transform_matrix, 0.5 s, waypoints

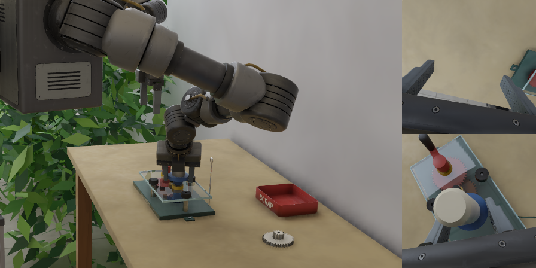R 422 -35 83, 32 47 -82, 83 -56 0, 54. L 537 320 189, -1 0 -100, -18 -98 0, 110. Base. Camera -437 -1348 627, 56 79 -26, 82 -56 5
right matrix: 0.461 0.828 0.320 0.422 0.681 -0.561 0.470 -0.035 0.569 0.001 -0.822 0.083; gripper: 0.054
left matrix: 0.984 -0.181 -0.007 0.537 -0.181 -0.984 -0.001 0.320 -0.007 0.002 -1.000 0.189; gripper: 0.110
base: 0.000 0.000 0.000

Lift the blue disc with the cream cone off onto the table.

right matrix: 0.458 0.827 0.325 0.407 0.680 -0.562 0.471 -0.110 0.573 0.006 -0.820 0.103; gripper: 0.044
left matrix: 0.812 -0.583 -0.005 0.513 -0.583 -0.812 -0.003 0.251 -0.003 0.006 -1.000 0.179; gripper: 0.043
